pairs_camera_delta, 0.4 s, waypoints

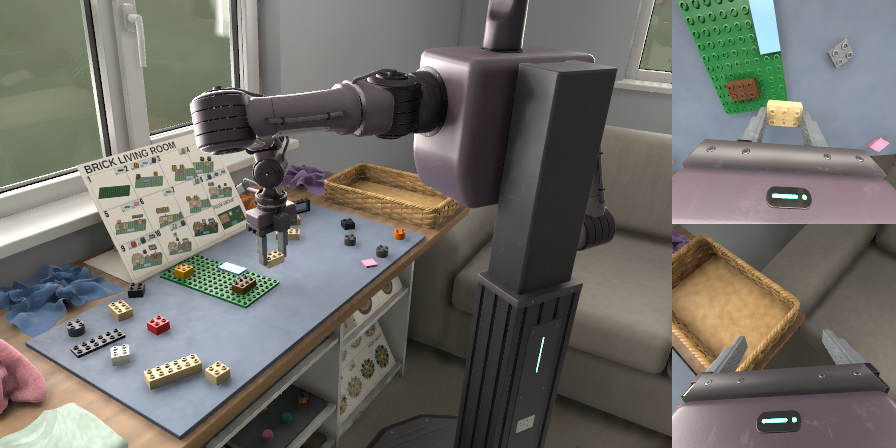R 402 -156 1667, -15 40 90, 98 -6 19, 110. L -145 72 1294, -2 91 41, 69 -29 67, 47. Base. Camera 683, 3 -91 -41

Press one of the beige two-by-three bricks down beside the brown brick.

R: position x=+1 y=+0 z=+1 rotation rx=-0.1 ry=+0.3 rz=-0.4 | L: position x=-31 y=+37 z=-45 rotation rx=+0.1 ry=-12.1 rz=-5.4 grip=-10 | base forward=+0 left=+0 turn_left=+0.0
